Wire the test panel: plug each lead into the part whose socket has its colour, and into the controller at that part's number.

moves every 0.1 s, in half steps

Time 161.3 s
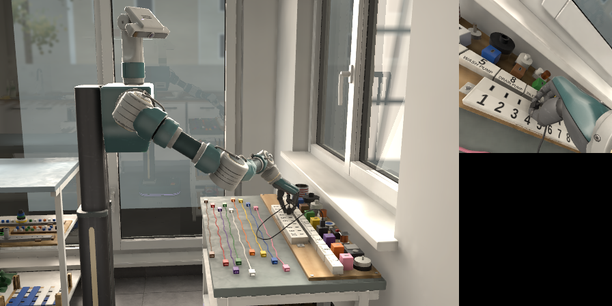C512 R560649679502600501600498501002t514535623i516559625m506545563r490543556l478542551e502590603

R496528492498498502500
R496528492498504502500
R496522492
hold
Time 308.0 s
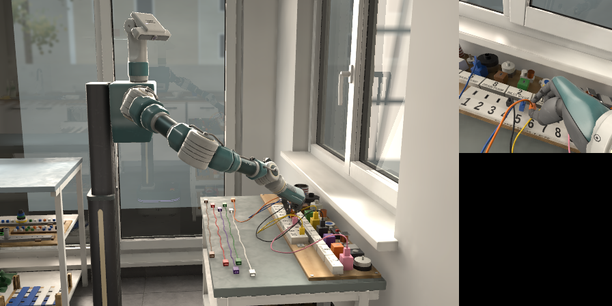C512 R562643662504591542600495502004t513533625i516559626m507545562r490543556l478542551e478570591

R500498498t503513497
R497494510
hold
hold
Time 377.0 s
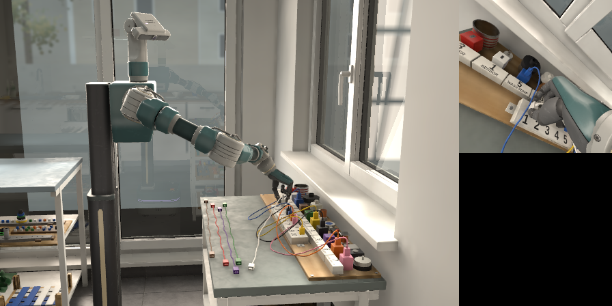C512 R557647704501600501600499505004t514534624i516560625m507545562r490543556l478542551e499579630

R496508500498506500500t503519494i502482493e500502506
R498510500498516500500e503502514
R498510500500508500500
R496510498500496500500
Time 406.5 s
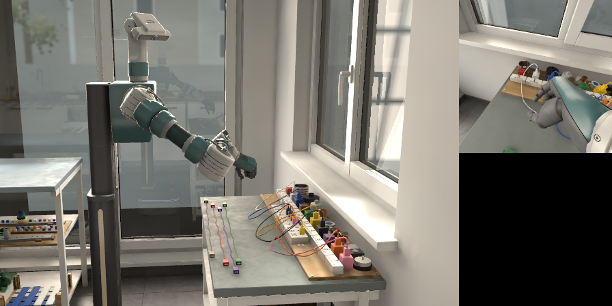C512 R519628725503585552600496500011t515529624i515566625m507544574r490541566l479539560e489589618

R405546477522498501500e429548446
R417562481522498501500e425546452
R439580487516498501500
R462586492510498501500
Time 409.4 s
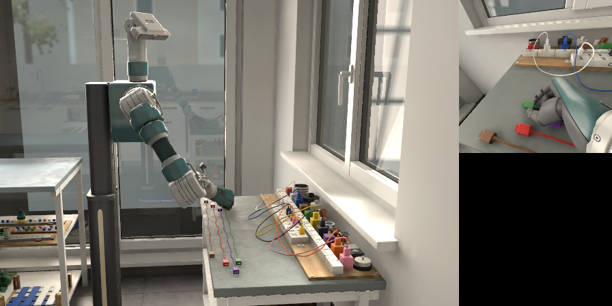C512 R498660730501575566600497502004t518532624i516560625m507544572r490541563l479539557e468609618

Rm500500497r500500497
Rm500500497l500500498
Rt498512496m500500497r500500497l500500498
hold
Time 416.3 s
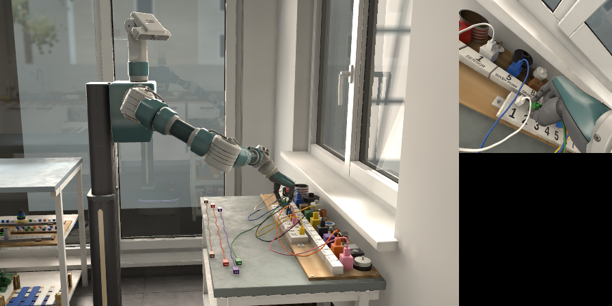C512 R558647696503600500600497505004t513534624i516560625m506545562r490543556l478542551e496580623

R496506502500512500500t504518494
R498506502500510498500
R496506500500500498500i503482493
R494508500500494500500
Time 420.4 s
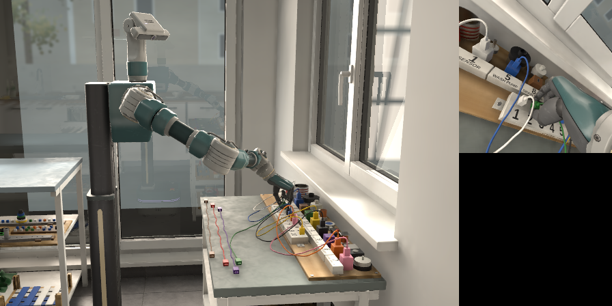C512 R558650696505600501600495495003t513534624i516559625m506545562r489543556l478542551e495583625

R498502502t504519493i503481493m500500502r500499502l500499501
Rt503506498i501494498m500499504r500499504l501497503
Rt502496500i499504500m500499510r501497507l501498507
Rt502495500i499506500m500499507r500498507
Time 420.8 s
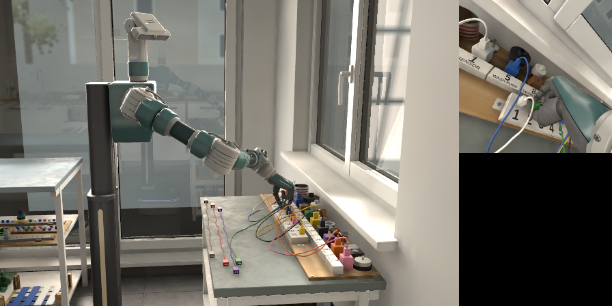C512 R558649696504600500600496494004t513533624i516560625m506544564r490542559l478540553e495583625

Rm500500506r500499505
R500498500500498500500t501497501m500500505l500500502
R500480496500484500500t501498501m500501506r500500502e503478480
R500462494500474500500t501502500i500499500m500501505
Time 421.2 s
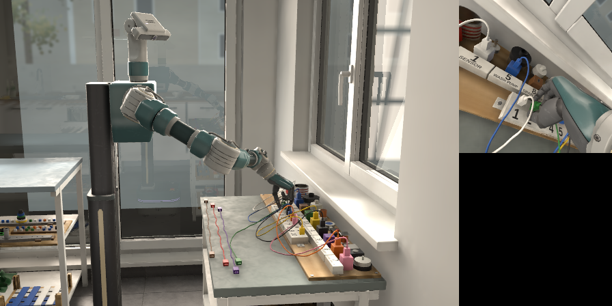C512 R558648696504600500600496499011t515528624i515566625m507543573r490540565l478539559e496582624

R500466494500480500500t500506500i500496500m500501502
R498480500
R498492502t499504500i500496500
Rt500503500i501496500
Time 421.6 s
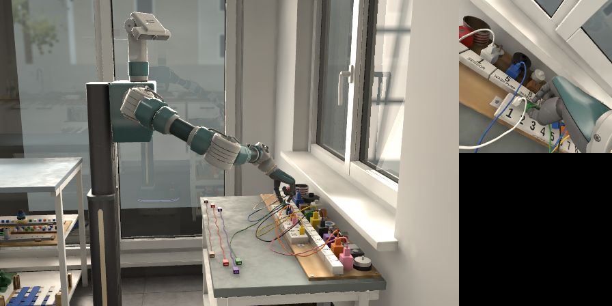C512 R558643695504600501600496508004t515533624i515562625m507544575r490540566l478539559e496578620

Rt500501500i500499500m500500499
R498502502t501505499i501496499m500500498r500500499
R498504502t500501500i500499500m499500500r500501500
R496506502t500503499i500497499m499500500r500500499
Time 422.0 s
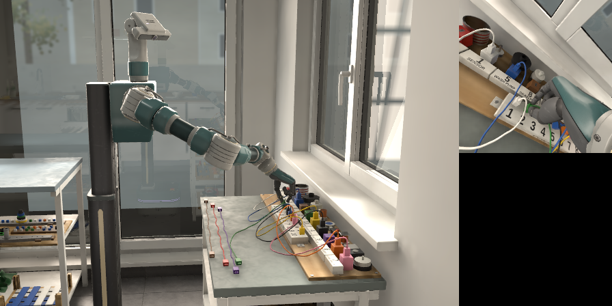C512 R558644695504600501600496508000t515537624i516558625m506544574r490540566l478539559e496578620

R498508500t501508498i501493498m500500498r500500498l501500498
R498510500t501513496i502488496m500500497r500500497
R498514500t501512496m500500497r500500497l501501497
R496518500t501512496m500500497r500500497
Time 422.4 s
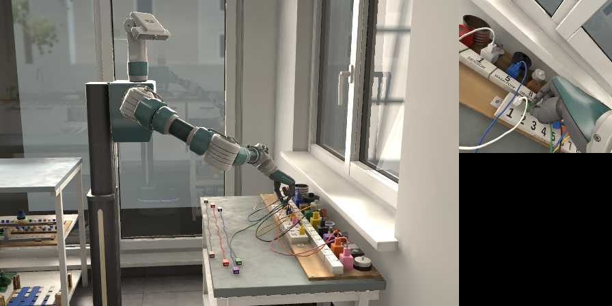C512 R558644695504600501600495508000t515539624i517555624m506544572r490540563l479539557e495579620

R496522498m500500497r500500497l501500498
R496526498t501511496m500500497r500500497l500500498
Rt501510496m500500497l500500498
Rt501509497i501492497m500500497r500501497l500500498
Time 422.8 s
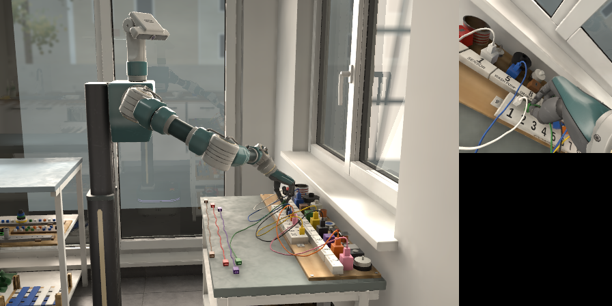C512 R558645695505600501600495508000t515539623i517555624m506544567r490540560l479540554e495579621

R496526498498500502500t500505499i500496499m500500497l500501498
hold
R496524498t501506498i501495498r500501500l500501500
R498512500t501507498i501494498
R500500502t501508498i501493498
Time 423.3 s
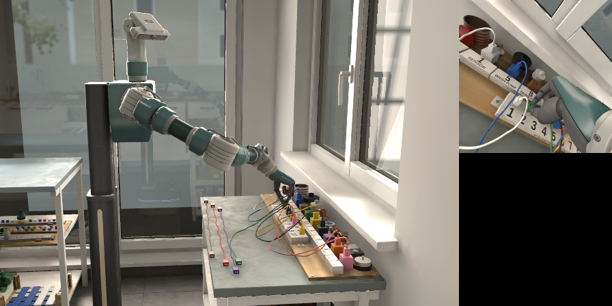C512 R558645695505600501600495508000t515539623i516556624m506544565r490541558l478541553e495579621

R500498502t501503499i501497499m500500502r500500501l501499501
Rt500496500i499505500m500499505r500500504l501499504
Rt500491500i498510501r500499504l500500504
Rt500491501i498510502l500499503
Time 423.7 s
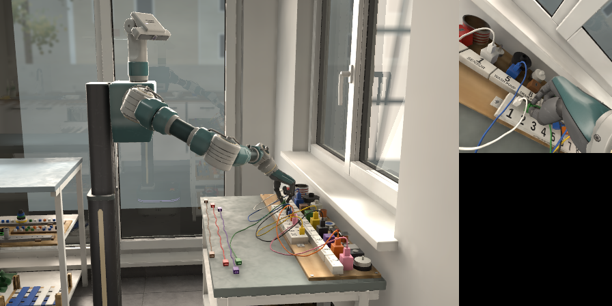C512 R559644695504600501600496508001t515535624i516559624m506543569r490541562l479540556e496579621

Rt500492501i499506501m500500502r500500502l500500502
Rt500497500m500500502r500500502l500500502
Rm500500502l500500502
R496494500m500500502r500500502
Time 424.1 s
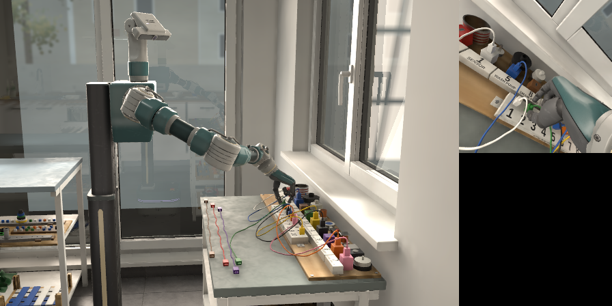C512 R558644695504600501600496508011t515528624i515565625m506543572r490541564l478540559e495579620

R494476494m500500502
R489456483m500500502r500500502l501499501e501474474
R475448455e489466449
R462454428496500500500
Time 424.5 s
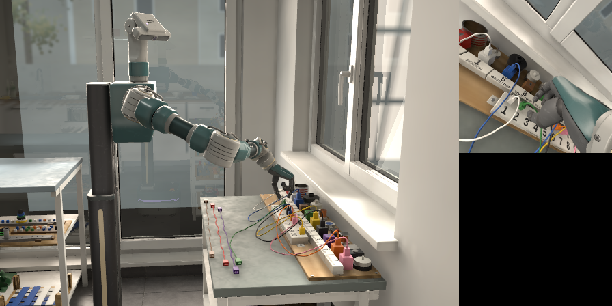C512 R556637691504600501600496508011t515528624i515565625m506543574r490541566l479539560e495575614

R455466412492500498500
R453478408488498499500
R451486409486498499500
R451490409486498501500e448470431
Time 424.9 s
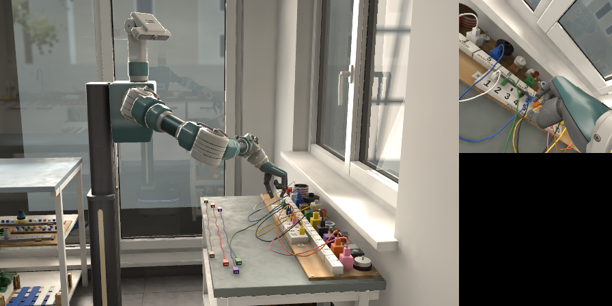C512 R546631670506600493599495509011t515528624i515565625m506543574r490541566l479539560e485569598

R449494409484498501500e446468435
R451496407482498499500e441474439
R451498407482500499500e437476443
R451498407482500499500e433472446
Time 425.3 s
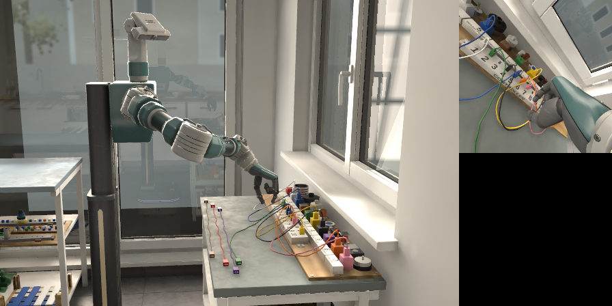C512 R537630652507598482599495511011t515528624i515565625m506543574r490541566l479539560e473563584

R451502409482498499500e431468450
R449504409482498499500
R451506409482498499500
R451508407484498499500
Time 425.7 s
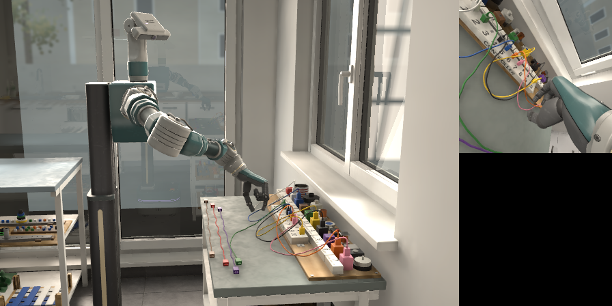C512 R526630629508594468599496513011t515528624i515565625m506543574r490541566l479539560e457557574

R451512407484498499500
R451516409484500499500
R453524410484500499500
R455534414486500499500
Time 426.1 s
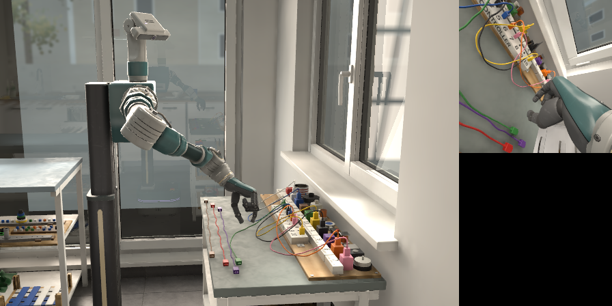C512 R517633610509591459599497514011t515528624i515565625m506543574r490541566l479539560e442551568

R460552426490500499500
R469564444
R482564467
R491552486
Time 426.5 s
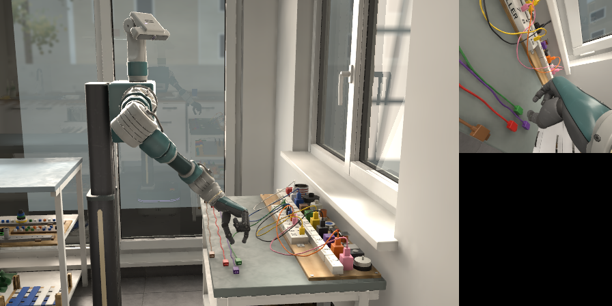C512 R509644595510588453599497515011t515528624i515565625m506543574r490541566l479539560e438550568

R496530498
R498510502
hold
hold
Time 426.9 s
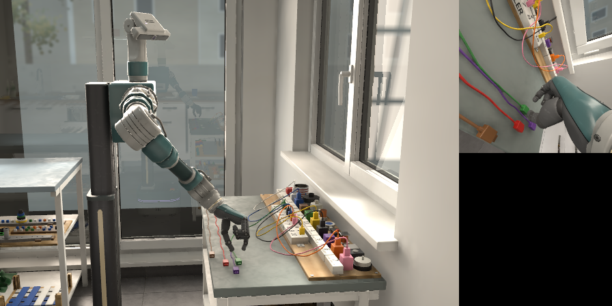C512 R509650594510588453599497515011t515528624i515565625m506543574r490541566l479539560e440551568

R503506514484498497500
R507516526468496494500
R508524530462496494500
R503530522464496494500e557552525
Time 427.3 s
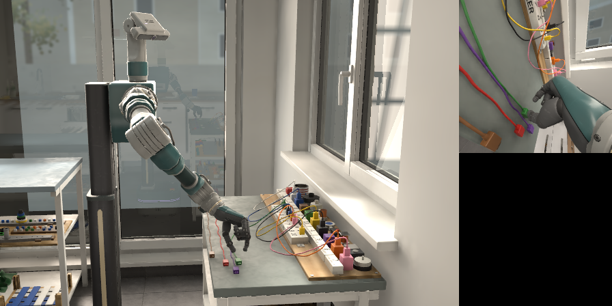C512 R510652597513580441598497517011t515528624i515565625m506543574r490541566l479539560e448559571

R499534512474496495500
R498530506486498495500
R490520499494500498500
R484508493
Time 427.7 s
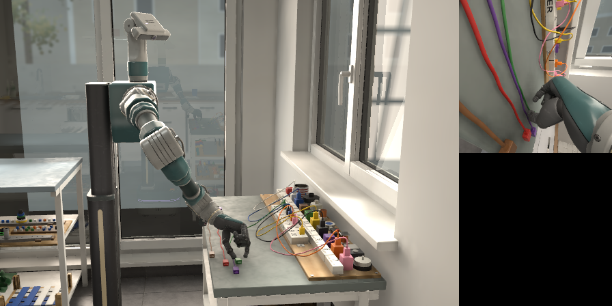C512 R510658598517568429598497520010t514529624i515565625m506543574r490541566l479539560e454566575

R483502487t501499501
R487500481t502498501
R495500476
R501502474t502497501
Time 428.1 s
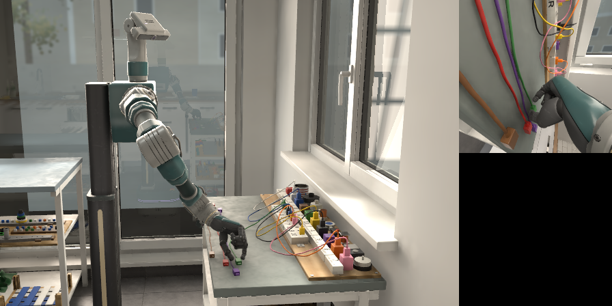C512 R508658595516568429598497520009t514530624i515565625m506543574r490541566l479539560e452565574

R501500482
Rt503497501
hold
R498502500t502501501i500497500
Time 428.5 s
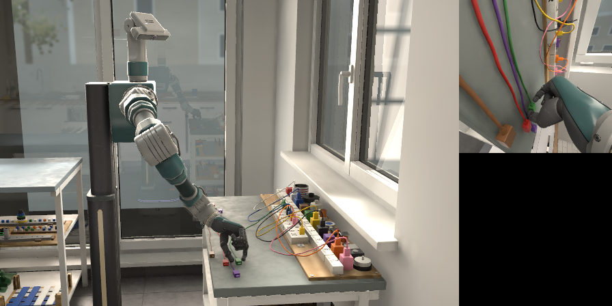C512 R509658592516568429598497520010t514529624i515565625m506543574r490541566l479539560e451564573

Rt502505500i501495500
Rt501505500i500495500
Rt502506500i501495500
Rt502504500i500498500
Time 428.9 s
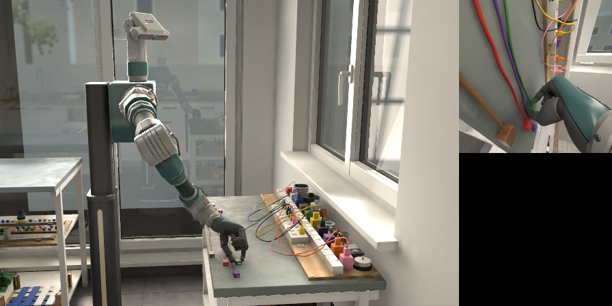C512 R508658592516568429598497520006t513531625i516561626m506543574r490541566l479539560e451564573

Rt503507498i501494498r500500499l500500499
Rt503513496i502488496m500500497r500500497l500500498
Rt503516495i502485495l500500497
Rm500500497r500500497l501500497
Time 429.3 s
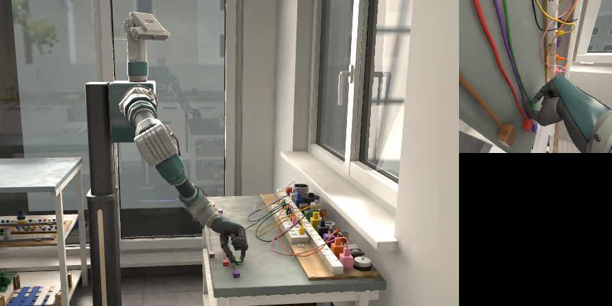C512 R508659592516568429598497520004t512532624i516559625m506543572r491541564l479539558e451564573

Rm500500497r499500497
Rm500500497l501501497
Rm500500497r500500497
hold
R500496500t504518495i503484495m500500497r500501497l500500498
R500474502t504519494i503483494m500500497l500500498
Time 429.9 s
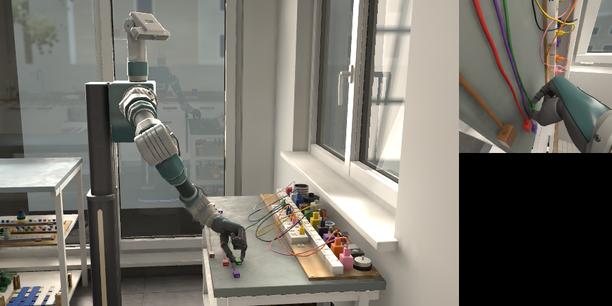C512 R508658592516568429598497520004t513533625i516559626m507544567r490541559l479540554e451564573

R498448506i503482493m500500497r500501497
R497422514502500500500t504519494m500500497l500501498
R495406526506502500500m500501498r500501498
R497406546516502501500
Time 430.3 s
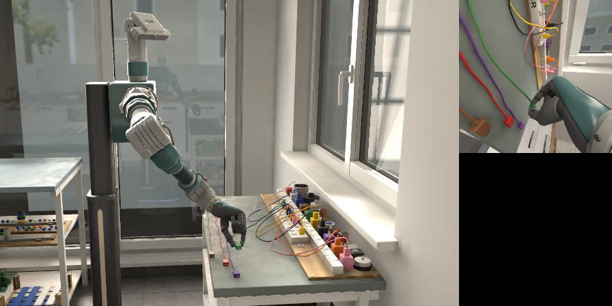C512 R508646594516569430598497520004t513533625i516559626m507544564r490542557l479540552e445556570

R498416564524502503500
R500432580528504504500
R505448592530504504500
R513464597534504504500
